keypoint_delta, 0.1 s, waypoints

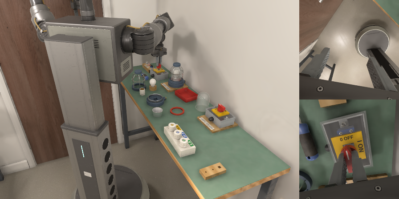R 58 631 1626, 0 100 0, 90 0 44, 12. L -456 286 1551, 0 100 0, 74 0 -67, 72. Base. Camera 1585, -1 50 87, 100 2 0

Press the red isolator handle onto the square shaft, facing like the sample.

R501514500509501505489501495 L500499500500501500500501499 B500500500
